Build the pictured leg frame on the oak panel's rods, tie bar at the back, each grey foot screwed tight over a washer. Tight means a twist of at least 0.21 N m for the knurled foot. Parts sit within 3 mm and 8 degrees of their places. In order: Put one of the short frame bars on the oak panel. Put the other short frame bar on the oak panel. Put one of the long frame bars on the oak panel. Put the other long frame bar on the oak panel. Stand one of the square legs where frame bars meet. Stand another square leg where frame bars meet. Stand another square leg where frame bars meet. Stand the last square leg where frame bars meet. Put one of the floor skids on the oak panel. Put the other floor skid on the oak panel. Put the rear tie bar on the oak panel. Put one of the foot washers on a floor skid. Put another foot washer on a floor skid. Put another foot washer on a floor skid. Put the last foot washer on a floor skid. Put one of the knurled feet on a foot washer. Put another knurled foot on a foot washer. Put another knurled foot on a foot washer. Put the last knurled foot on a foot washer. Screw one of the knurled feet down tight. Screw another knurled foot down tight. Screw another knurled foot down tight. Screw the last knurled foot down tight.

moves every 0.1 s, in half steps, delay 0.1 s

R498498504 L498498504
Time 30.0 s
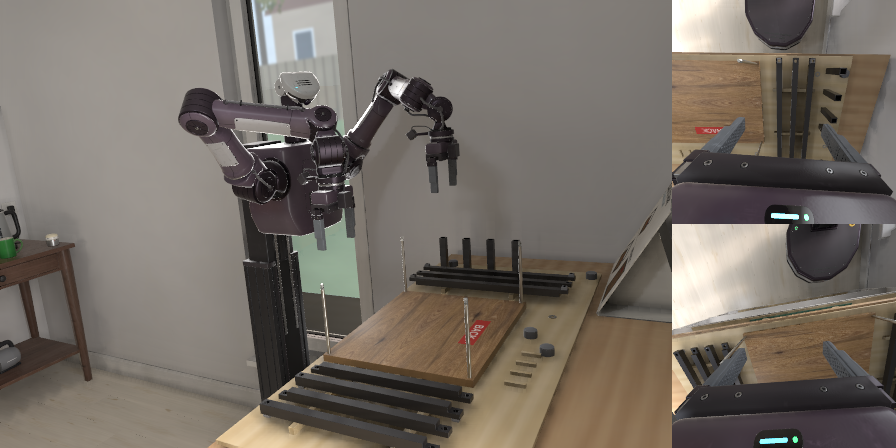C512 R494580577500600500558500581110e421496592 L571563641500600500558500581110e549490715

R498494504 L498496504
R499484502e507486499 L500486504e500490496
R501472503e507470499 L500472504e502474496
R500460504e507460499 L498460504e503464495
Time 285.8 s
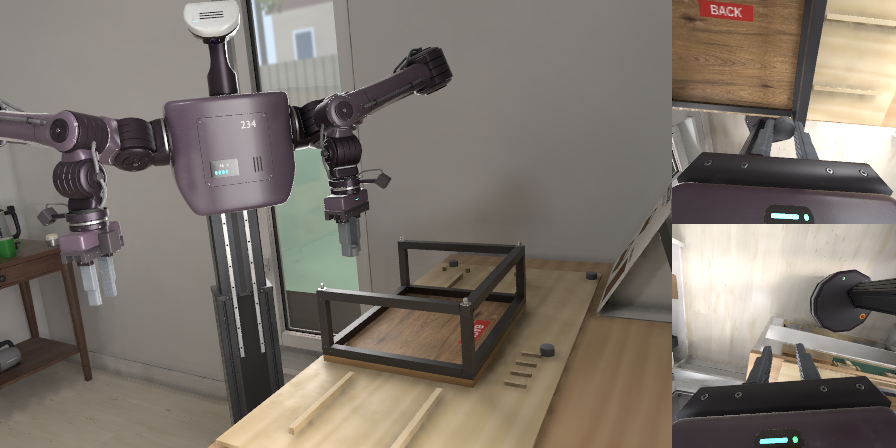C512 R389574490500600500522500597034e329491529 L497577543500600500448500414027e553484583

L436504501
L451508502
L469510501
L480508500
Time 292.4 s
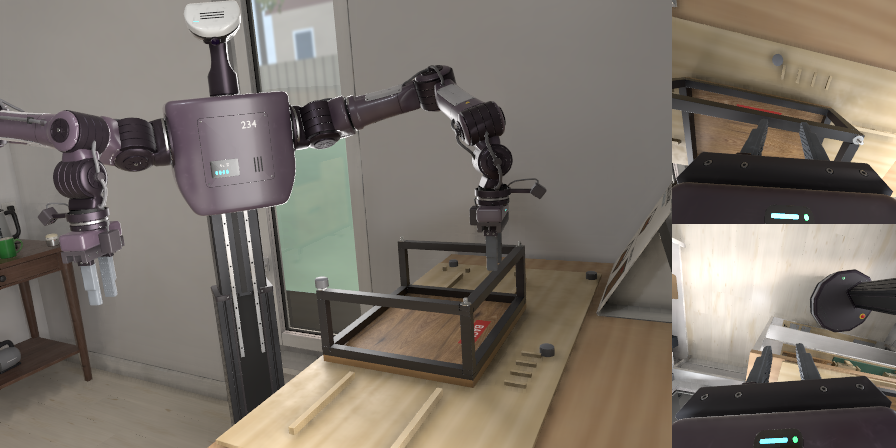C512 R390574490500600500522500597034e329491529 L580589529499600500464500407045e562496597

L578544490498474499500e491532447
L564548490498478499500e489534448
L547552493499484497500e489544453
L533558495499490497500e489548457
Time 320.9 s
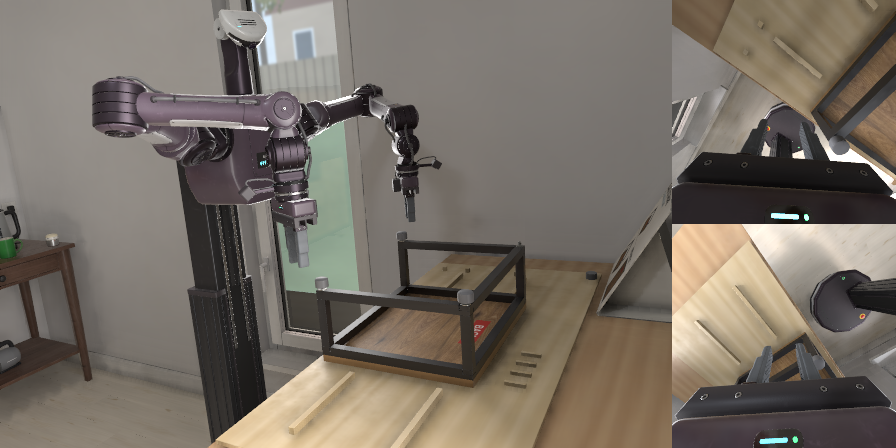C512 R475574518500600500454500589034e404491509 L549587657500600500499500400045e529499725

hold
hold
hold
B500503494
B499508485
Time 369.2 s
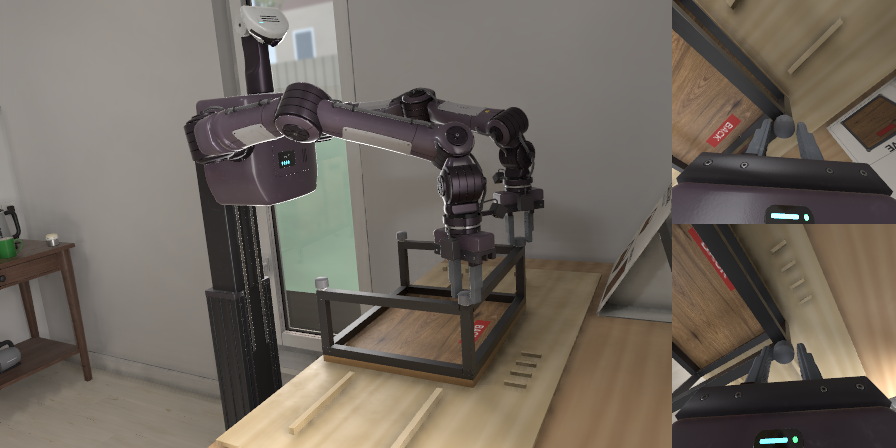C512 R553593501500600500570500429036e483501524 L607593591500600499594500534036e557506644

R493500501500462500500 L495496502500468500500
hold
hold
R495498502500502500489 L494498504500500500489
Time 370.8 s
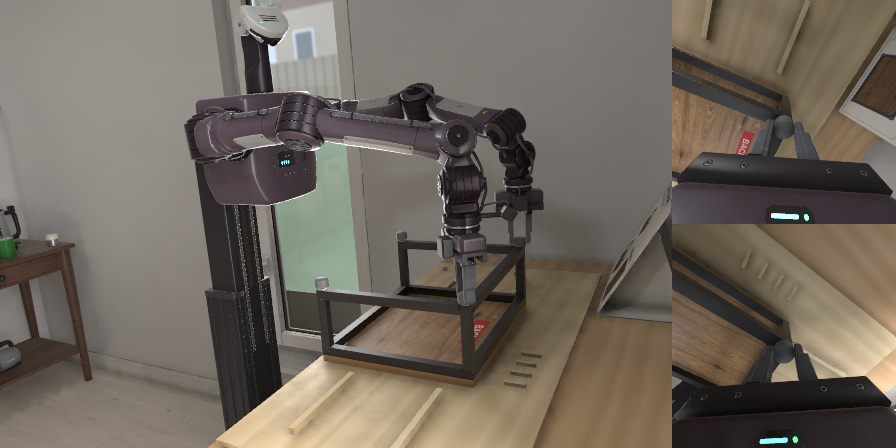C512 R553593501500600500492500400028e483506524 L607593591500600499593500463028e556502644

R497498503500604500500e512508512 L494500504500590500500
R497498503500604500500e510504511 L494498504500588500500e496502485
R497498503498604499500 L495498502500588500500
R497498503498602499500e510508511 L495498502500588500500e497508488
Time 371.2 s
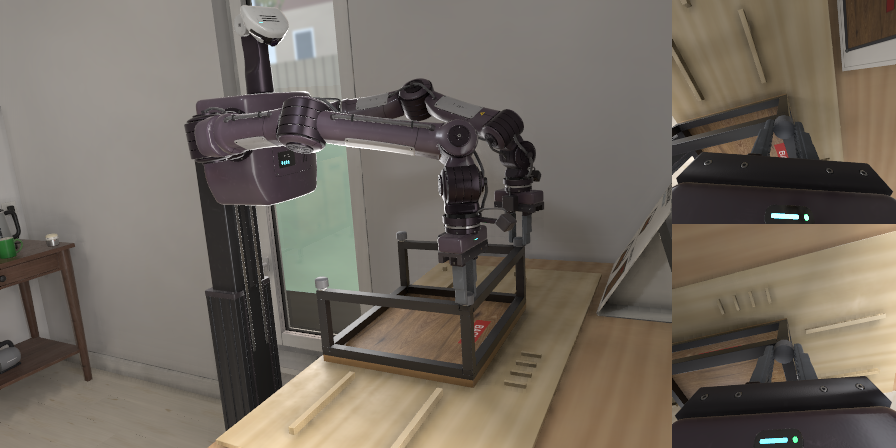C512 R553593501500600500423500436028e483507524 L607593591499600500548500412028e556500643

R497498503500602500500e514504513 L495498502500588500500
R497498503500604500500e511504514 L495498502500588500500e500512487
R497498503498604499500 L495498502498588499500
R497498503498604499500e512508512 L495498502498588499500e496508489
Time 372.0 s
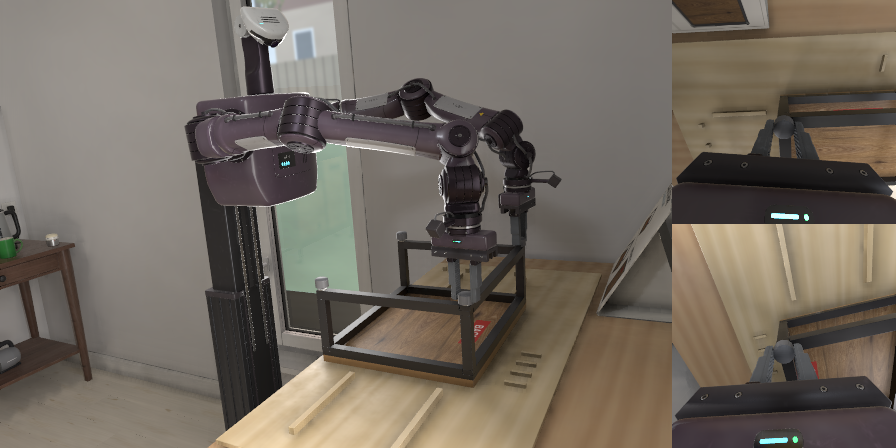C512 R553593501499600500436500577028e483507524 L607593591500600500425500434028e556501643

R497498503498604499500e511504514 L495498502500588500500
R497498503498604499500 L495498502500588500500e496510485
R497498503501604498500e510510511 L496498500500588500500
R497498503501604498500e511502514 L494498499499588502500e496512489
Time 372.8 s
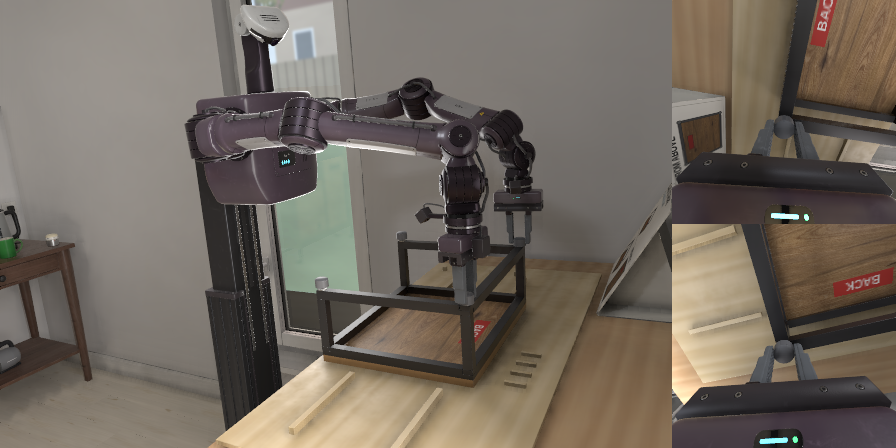C512 R553594501499600500578501563028e484507525 L607593591501600500419500559028e556499643

R497498503499604497500 L493498501499588502500
R497498503498580499500 L493498501500568500500
R497498503500538500500 L493498501500532500500
hold
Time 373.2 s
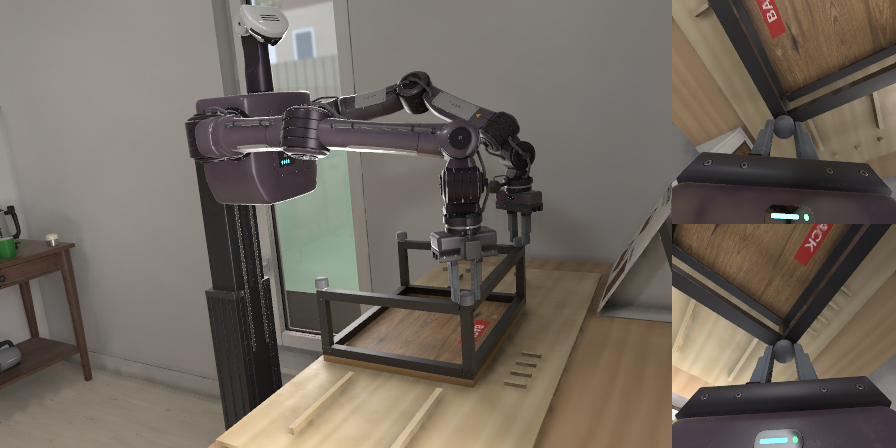C512 R553594501499600500599501511028e484510525 L607593591501600500456500590028e555496643

hold
R497498503499500497510 L493498501499498502508
R495498502499500497508
hold
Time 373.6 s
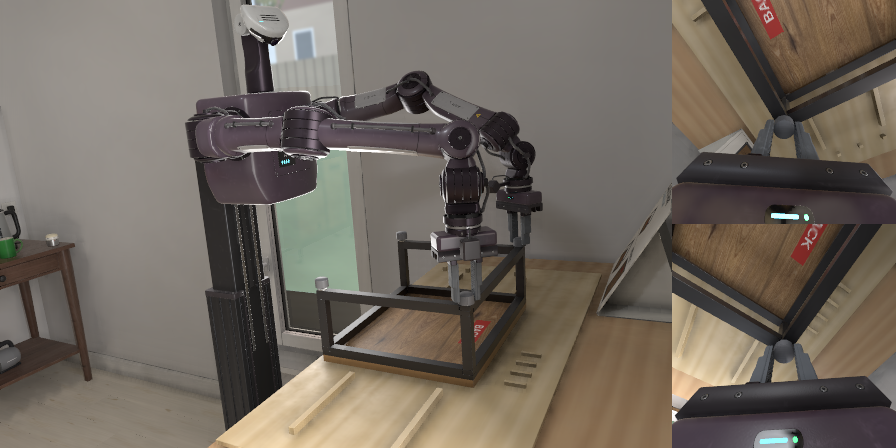C512 R553594501499600500599501510028e484510524 L607593591500600500456500590028e555496643

hold
R495498502
hold
R493498506500492500500 L497498503500492500500
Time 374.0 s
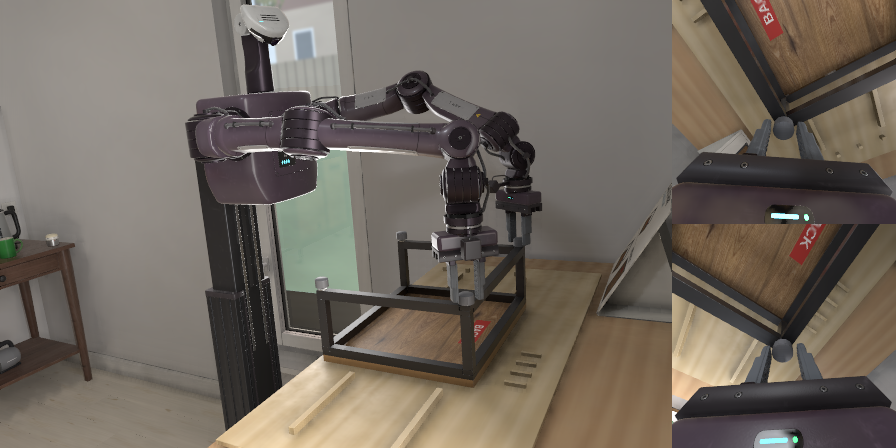C512 R553593501500600500599500511036e484510525 L607593591500600499456500590036e555495643

R493498506500456500500e508494512 L497498503500456500500
R494498504500416500500e510488511 L497498503500418500500
R492498503500400500500 L498498504500400500500
R494498504500398500500 L497500503500398500500
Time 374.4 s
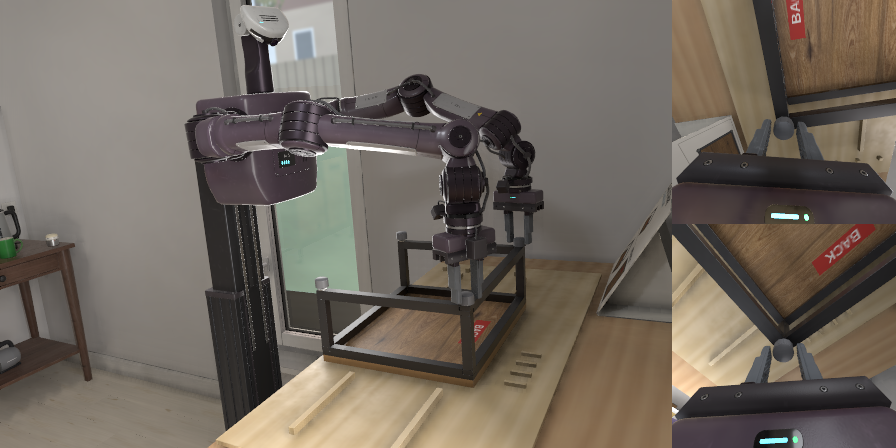C512 R553593501500600500580500560036e484507524 L607593590500600499417500556036e556499643

R492500503500398500500 L496500505500398500500
R494498504500398500500 L496500505502398501500
R492498503500398500500e508480512 L495498502502398501500
R494498504500398500500 L495498502500398500500
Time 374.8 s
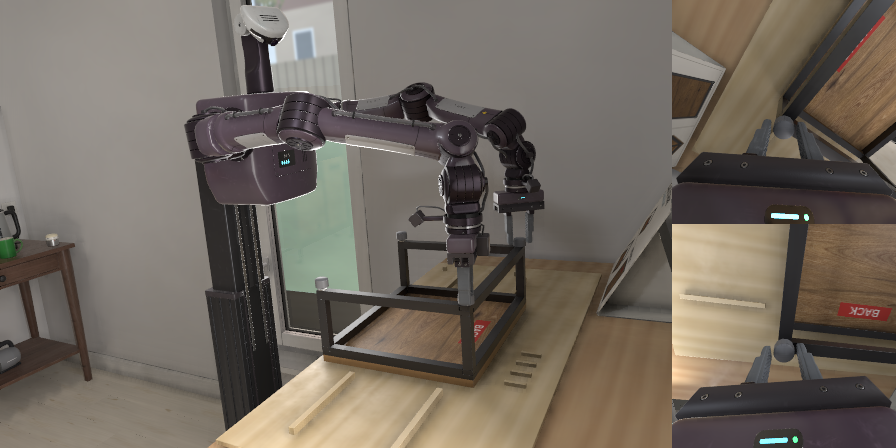C512 R553593501500600500514500599036e483503524 L607593590500600500402500481036e556504643

R493498501500398500500e508496510 L494498504500398500500
R495498502500398500500e511510510 L496498505500398500500e495510487
R495498502500398500500e511512510 L494500504500398500500e496500489
R495500502500398500500e510514507 L495498502500398500500
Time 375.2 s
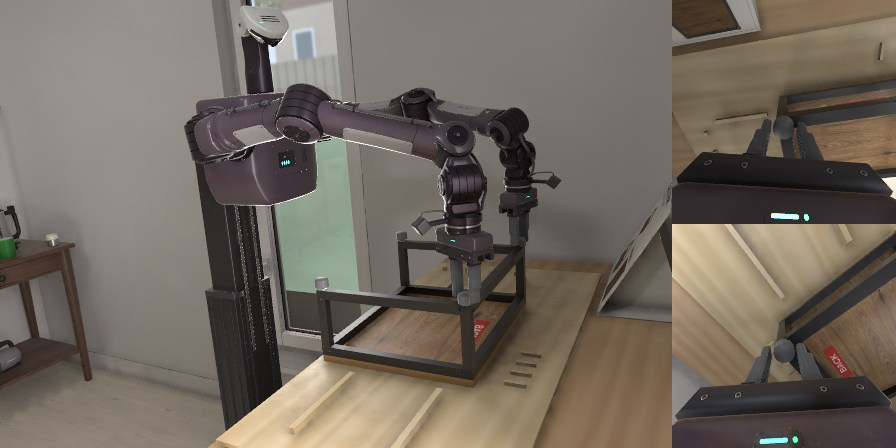C512 R553593501500600500440500580036e483501525 L607593590500600499444499417036e557505644

R495500502500398500500 L494500504500396500500e495510487
R495500502500398500500e509510509 L494500504500398500500e493504486
R496498505498398499500 L496498505500398500500
R492500503500400500500e506512507 L495498502500398500500e494508484
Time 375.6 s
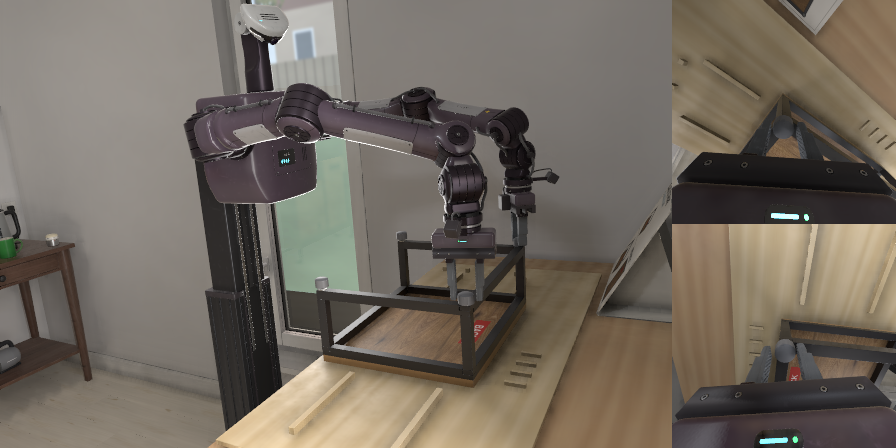C512 R553594501500600499401500515036e483501524 L607593590500600499519499402036e557506644

R496496500500398500500 L496496505502398501500e496500480
R495500502500398500500e509512509 L494498504500398500500
R497496503500398500500e511518510 L495498502500396500500e498508486
R495500502500398500500 L496500505502398501500e496502480
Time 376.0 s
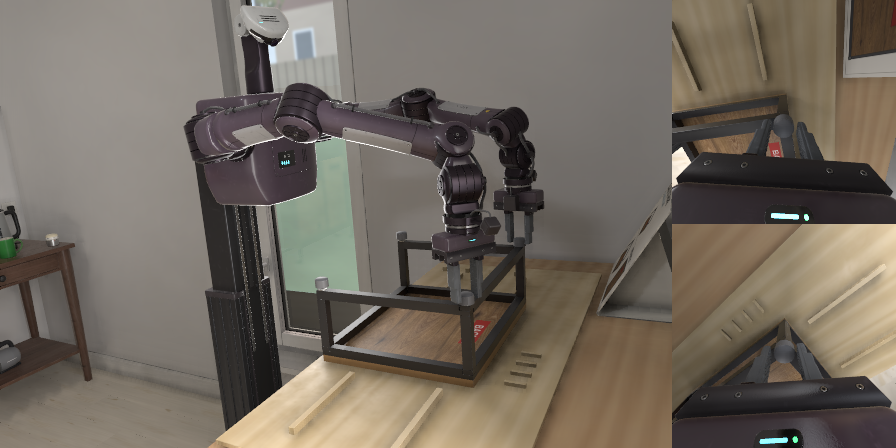C512 R553593501500600500419500441036e483502524 L607593591500600499583500445036e557506644

R497498503500398500500e509508509 L497496503500398500500e496502485
R495498502500398500500 L494498504500398500500e495506487
R494498504500398500500e509510509 L496500505500398500500e496506485
R494498504500404500500 L494500504500404500500
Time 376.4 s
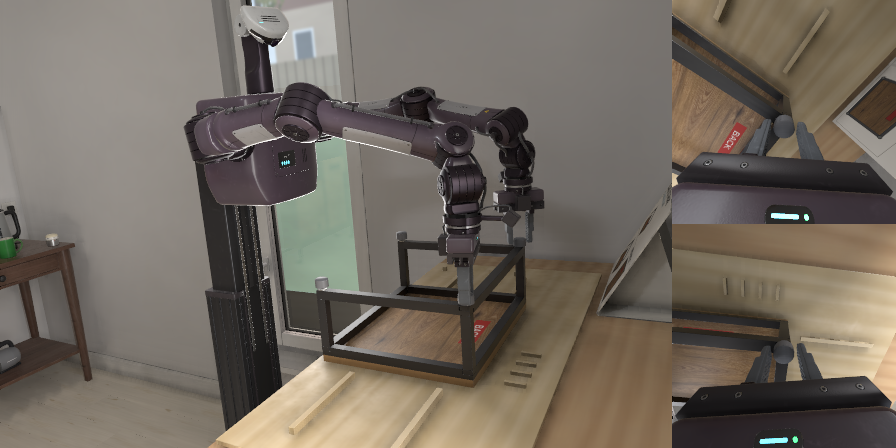C512 R553593501500600500485500401036e483501524 L607593590500600499598500519036e557505644

R495500502500440500500e509510509 L494500504500440500500
Le496504485
L496498505500498500500
R495498502500500500464 L495496502500500500464
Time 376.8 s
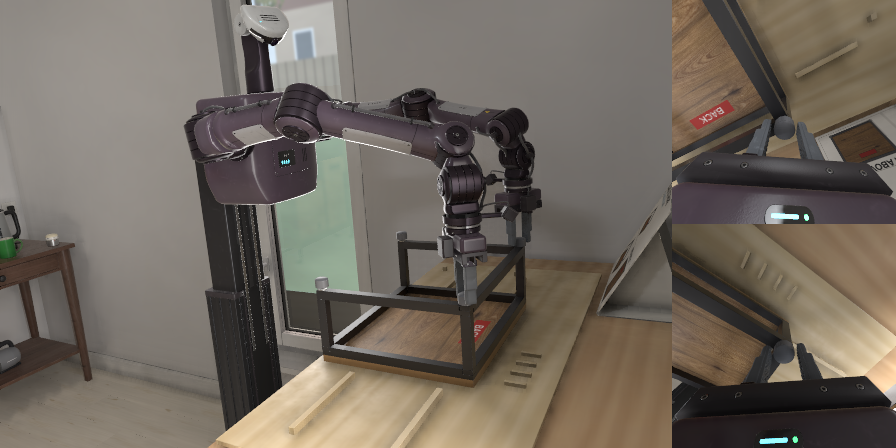C512 R553593501500600500511500401036e483501524 L607593591500600500590500544036e557506644

hold
hold
hold
hold
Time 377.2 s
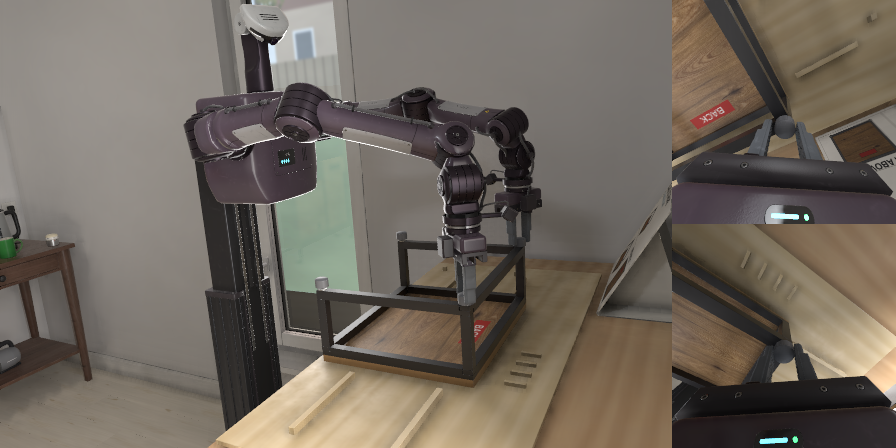C512 R553593501500600500512500401028e483501524 L607593591500600500590500544028e557506644

hold
R495498502500508500500 L494498504499506502500
R495498502500544500500 L492498503499536502500
R495498502501582498500 L492498503500566500500
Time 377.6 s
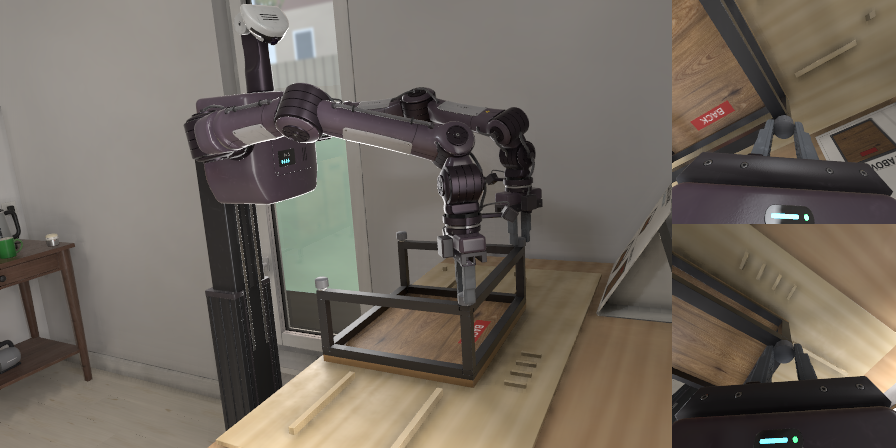C512 R553593501500600500497500400028e483502524 L607593591500600500594500534027e557505644

R495498502501600498500 L494498504500580500500
R495498502500604500500 L494498504500584500500
R495498502500604500500 L495498502500584500500
R495498502500602500500e512516512 L495498502500582500500e494486484
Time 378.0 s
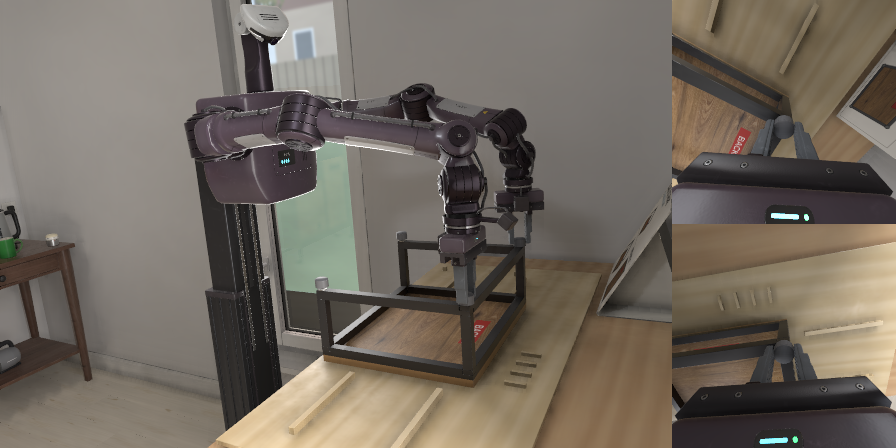C512 R553593501500600500428500431028e483506524 L607593591500600500596500472027e556503644

R495498502500602500500 L495498502500582500500
R497498503500602500500e512504512 L495498502500582500500e498506486
R497498503500602500500 L495498502500582500500
R497498503500602500500e510508511 L495498502500582500500e500510487
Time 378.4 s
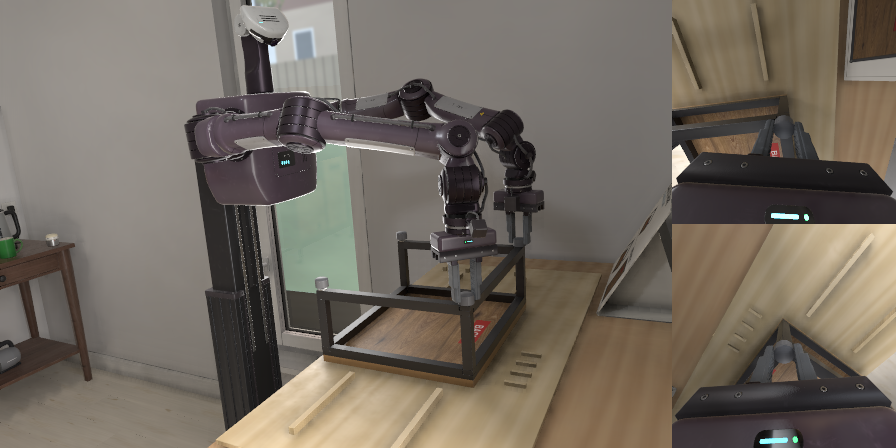C512 R553593501500600500400500502028e483507524 L607593591500600500561500421027e556500643

R497498503498602499500 L495498502500584500500
R497498503498602499500e512504512 L495498502500582500500e496506489
R497498503500604500500e511500514 L495498502500582500500e500512487
R497498503500602500500 L495498502499584502500
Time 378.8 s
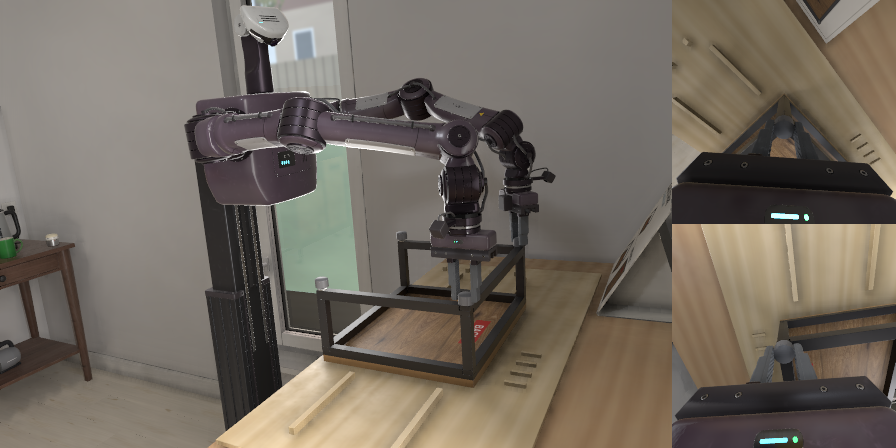C512 R553593501499600500431500572028e483506524 L607593591500600500503500400027e556501643

R497498503500602500500e511510514 L495498502499584502500e500508487
R497498503500602500500e510502511 L495498502500582500500e501512489
R497498503498602499500 L495498502500582500500
R497498503498604499500e510508511 L495498502500584500500e498506490
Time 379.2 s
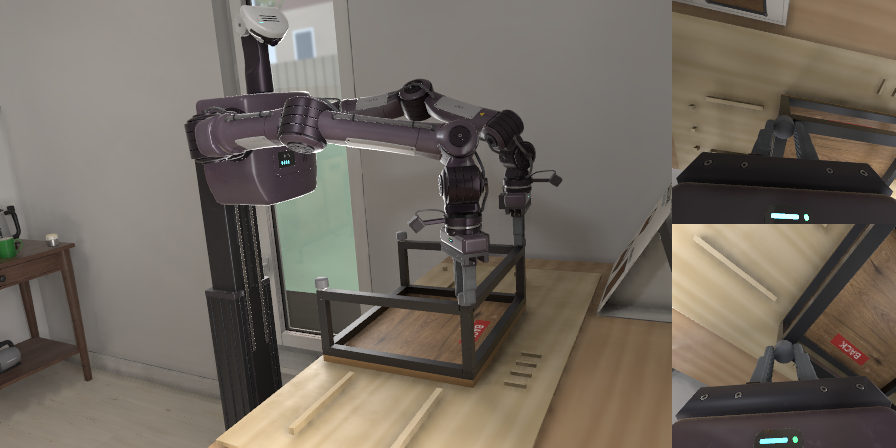C512 R553594501499600500501500600028e484507524 L607593591500600500443500418027e556500643

R497498501498604499500 L495498502500584500500
R497498501498598499500e510504511 L496498500500580500500e499506488
R497498501498580499500 L496498500499568502500e499514488
R497498501498560499500 L496496500499554502500
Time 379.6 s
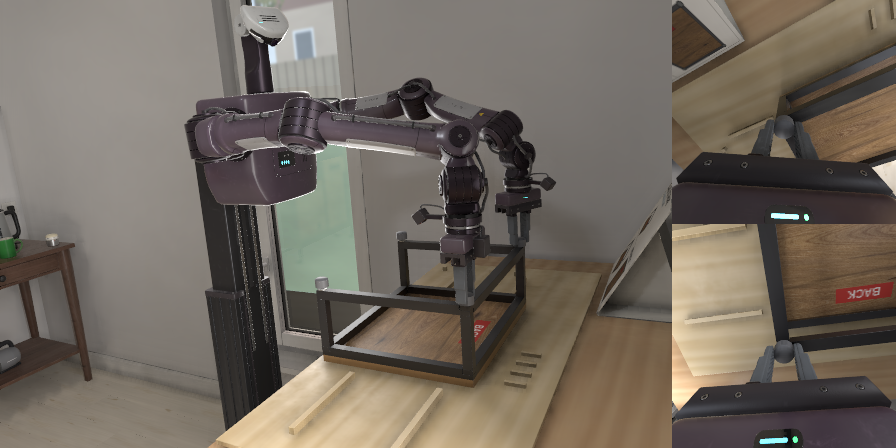C512 R553594501499600500565500576028e484507525 L607593591500600500407500462027e556501643

R497496501498550499500e511504510 L496498500500550500500
R497496503501546498500 L496496500498546499500e499510493
R497496503501530498500 L495498502498530499500
hold
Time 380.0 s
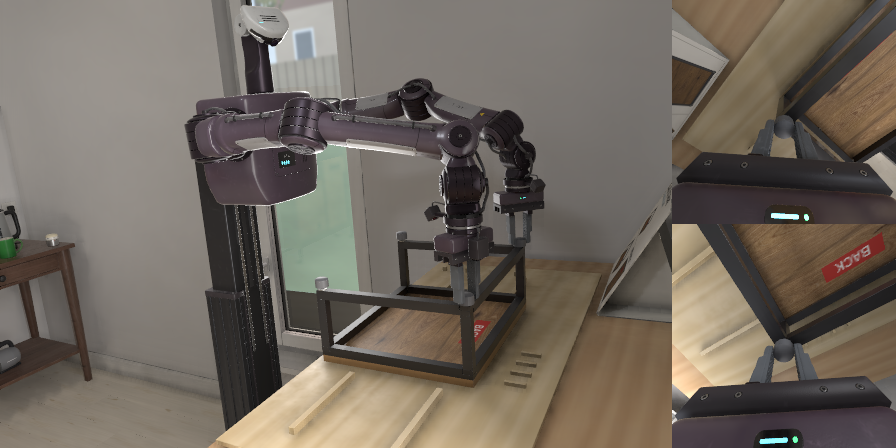C512 R553594501500600500584500554029e484507524 L607593591500600500400500490027e556501643

hold
R493496506500504500500 L493498501500518500500
L493498501500532500500
L493498501500538500500e496512485
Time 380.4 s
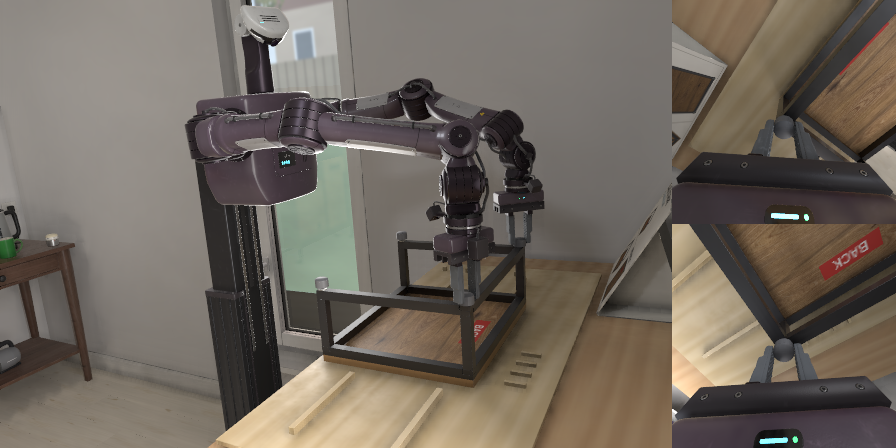C512 R553594501500600500585500553028e483507524 L607593591500600500400500501028e556500643

L495498502499536502500
L494498504499524502500
hold
hold
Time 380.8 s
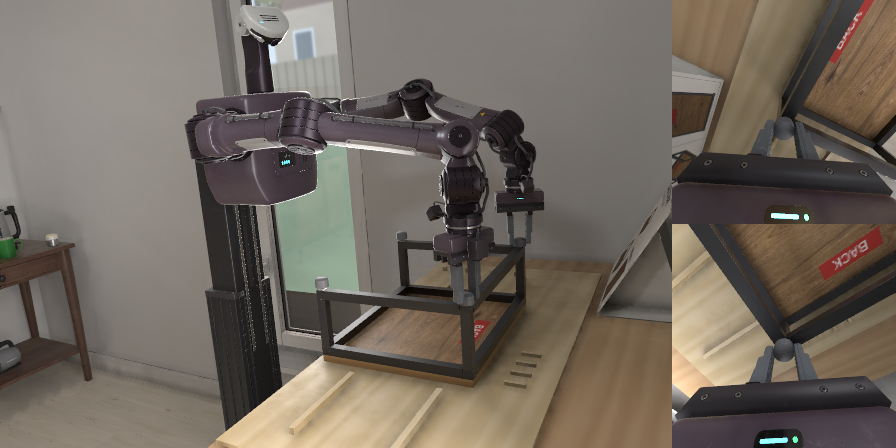C512 R553594501500600500585500553028e483507524 L607593590500600500401500517028e556500643

hold
hold
L495496506
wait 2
R494498504500502500512 L494496508500502500512
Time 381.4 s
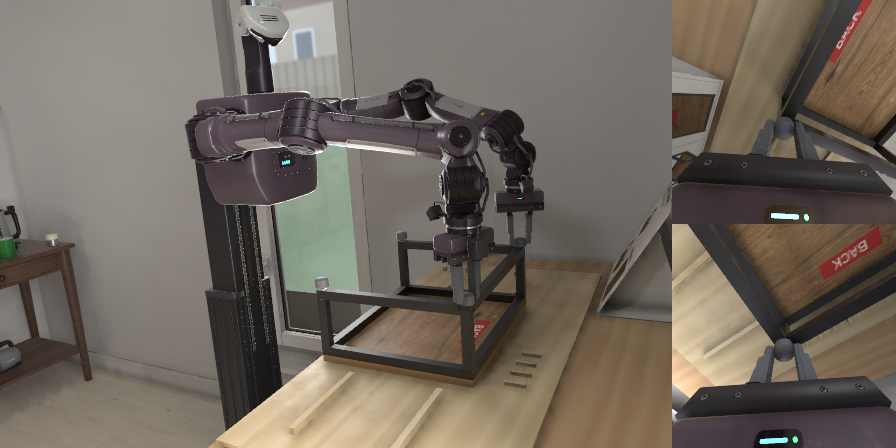C512 R553594501499600500585500553028e483507524 L607593590500600500402500517028e556500643

hold
hold
hold
hold
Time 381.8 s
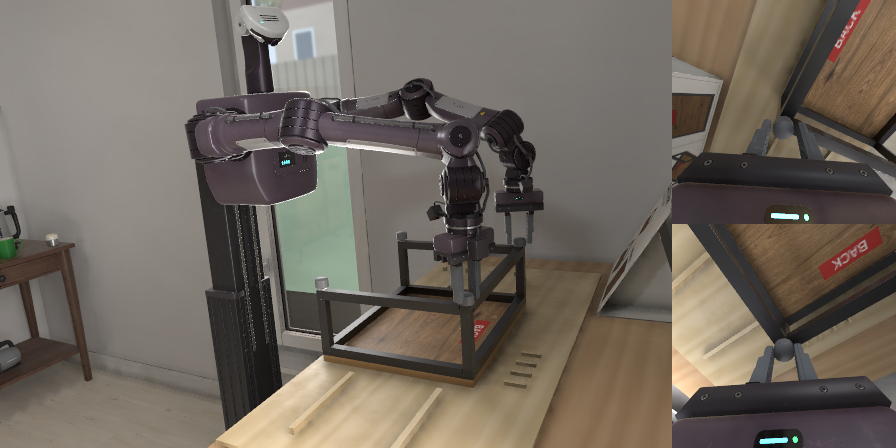C512 R553593501499600500585500552035e484507525 L607593591500600500402500518040e556500644

hold
R494490504 L497492501
R492474503 L497476503
R486460507500492500500 L488460508500492500500
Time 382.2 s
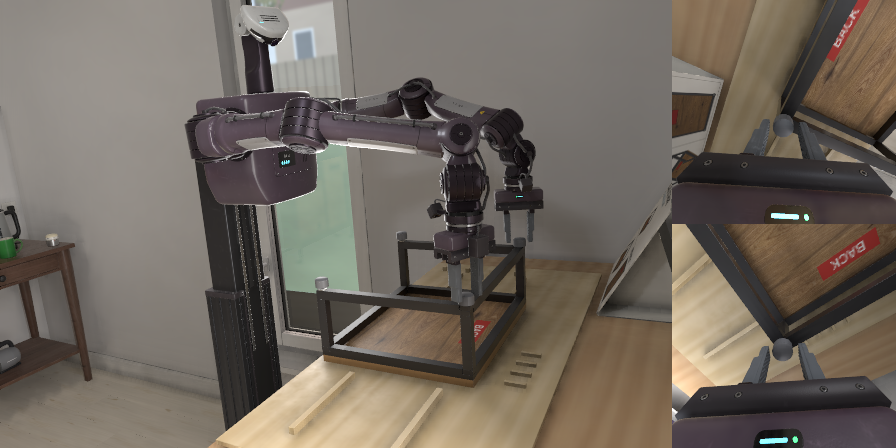C512 R553591501499600500585500552040e484506525 L607591591500600500402500518040e556499644

R474450514500480500500e476460480 L475452515500480500500
R459448523500466500500e461444471 L462448524500466500500
R448450531500454500500e453440472 L450450532500454500500
R439462538500440500500e446444473 L439462538500440500500e505478560
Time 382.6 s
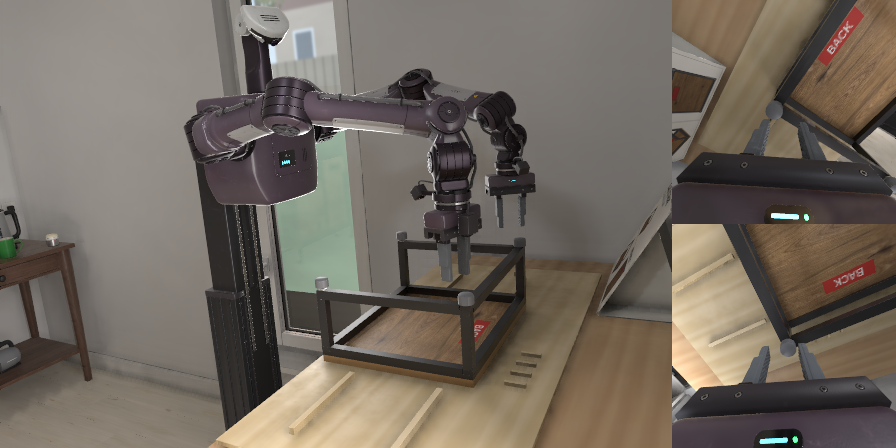C512 R546580505500600500570500571040e474493517 L600580595500600500400500494040e558492656

R427482543500426500500e441458471 L429484544502428501500e503484565
R418498548502418501500e439472470 L421498547502420501500e500486566
R416504547502416501500e443480476 L418504548500416500500e500496566
R418504548500418500500e447488477 L418504548499416502500e496498562
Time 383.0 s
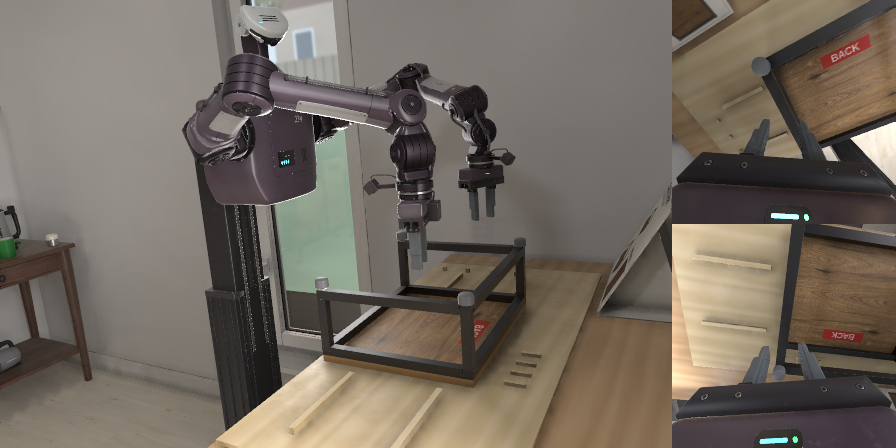C512 R529578515500600500517500599040e458485510 L584579605501600500420500439040e558489672

R420504549500418500500e448496478 L418504548499416502500e494498557
R420504549500416500500e450496484 L420504549502416501500e495506553
R418506548499416502500e453494487 L420506549502416501500e492500547
R418504548499416502500e456494491 L418506548499416502500e488498545
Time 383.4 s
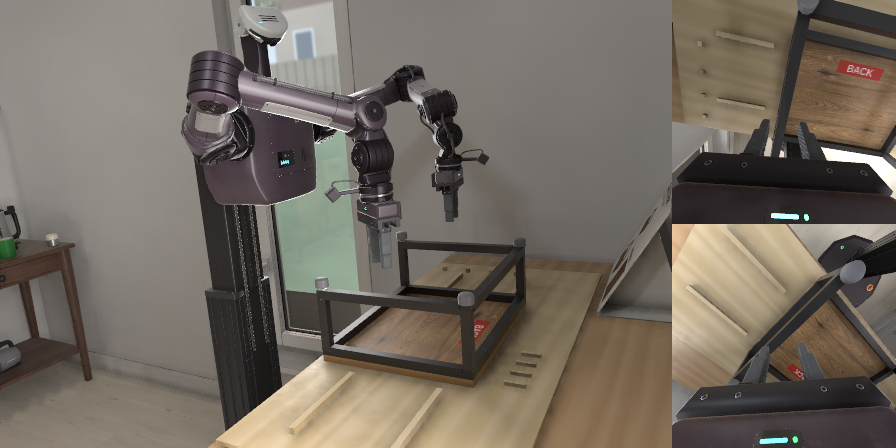C512 R512580526500600499454501589040e445484506 L566580616500600500473500404040e556488686

R421504547502418501500e455494492 L418506548499418502500e490508546
R421506547502418501500e457496493 L420506549502418501500
R421508547500420500500 L423508548502420501500
R430510542499428502500 L431510541500428500500
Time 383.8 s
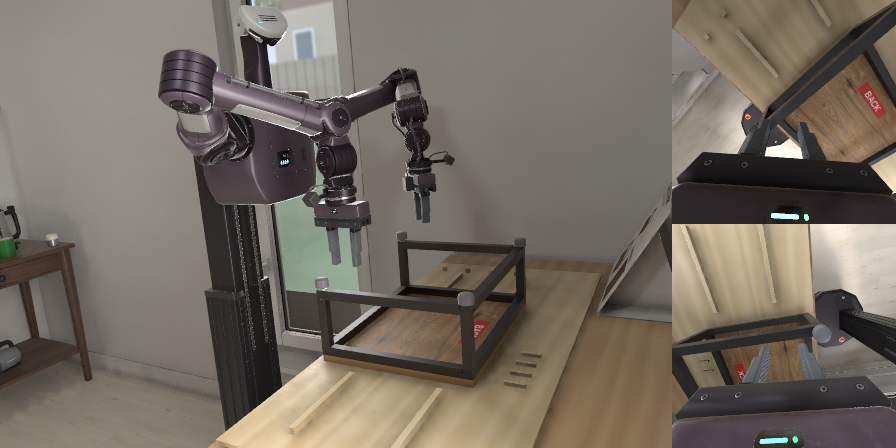C512 R494581536501600500411501545040e434483504 L549582626500600500534500406040e553491697

R442512535499440502500 L442512535499440502500
R458514525500456500500 L457512526501456503500
R472512518502470501500e490518493 L472514518502470501500
R482510509502462501500e495516496 L485510509500462500500
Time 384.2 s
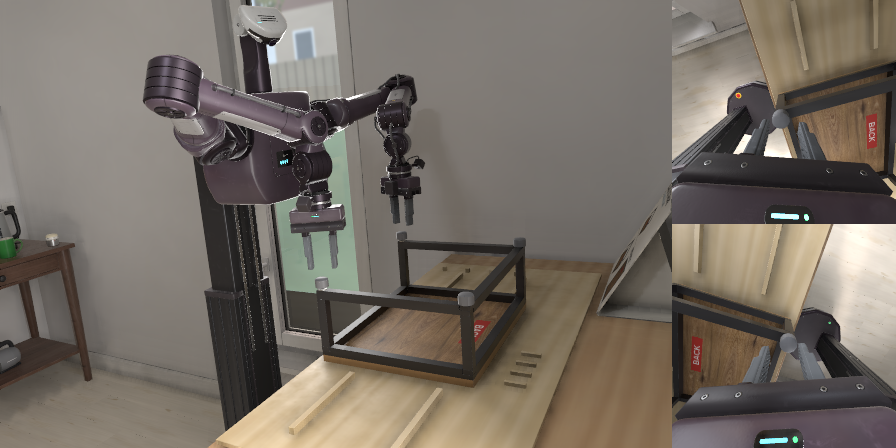C512 R485584542500600500401500510040e430486503 L539585632500600500565500424040e552495701

R491504505500434500500e501508498 L492504503500438500500e501500498
R497500501500414500500e504498502 L497500503500422500500
R497498501500406500500 L497498501500416500500
R497498501500406500500 L497498501500434500500
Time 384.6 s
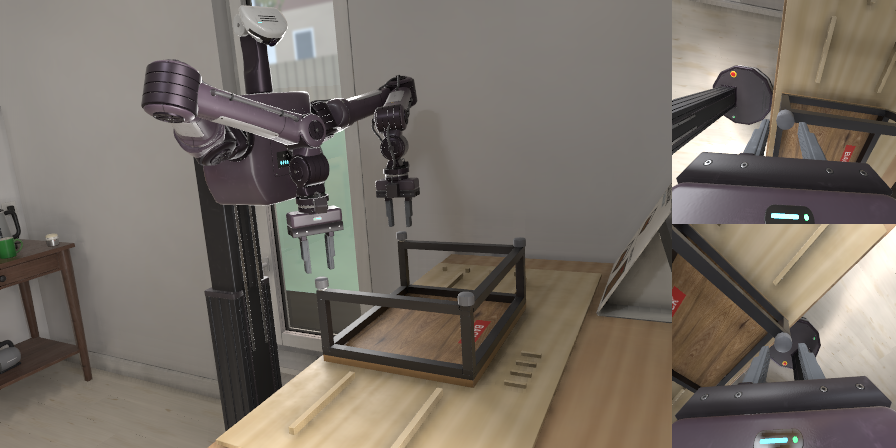C512 R484585542500600500412500452040e429486502 L538585633500600500595500469040e552496702

R497498501500406500500 L499498502500470500500
R497500501500406500500
R499500502500406500500
R499498502501406498500 L497500501500500500500
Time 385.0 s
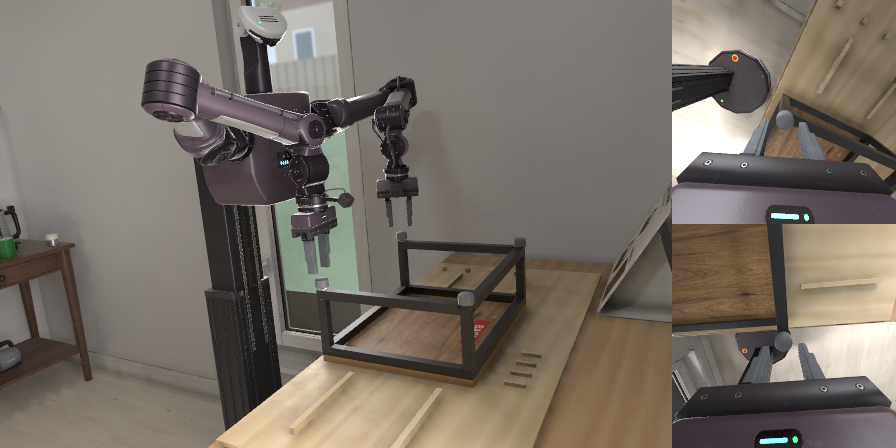C512 R484585543500600500466500406040e430486503 L538585633500600500598500482040e552496702

R499498502501406498500e497508497
R497500501500408500500
R498500499500408500500
R497498501500406500500
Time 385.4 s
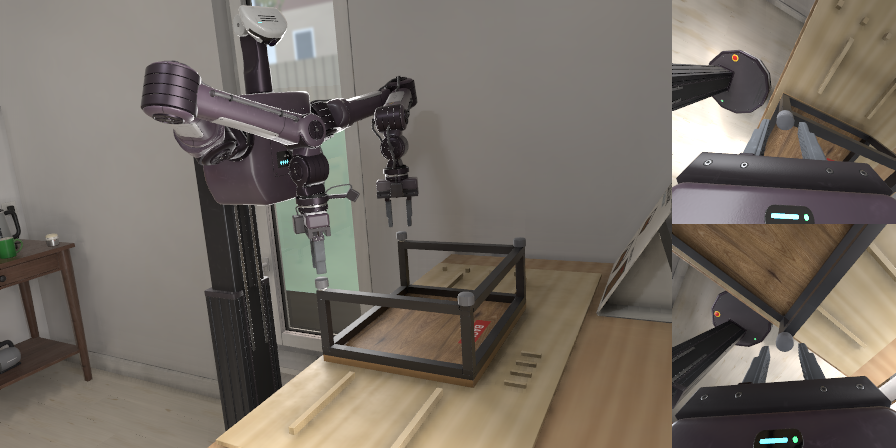C512 R484585542500600501536500407040e429487502 L538585633500600500598500482040e552496702

R497498501500406500500
R497498501500428500500
R499498502501466498500
hold
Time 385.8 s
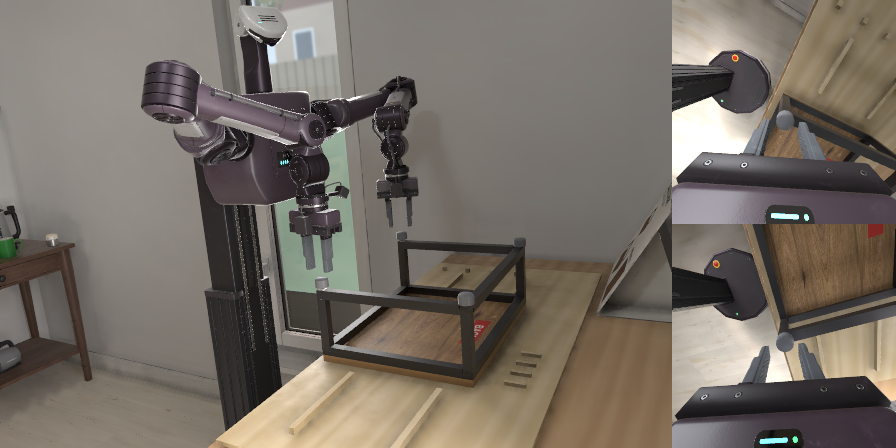C512 R484585543500600501577500436040e429487502 L538585633500600500598500482040e552496702

R497500501
hold
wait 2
R500498500 L501500498
R502498501 L502500496
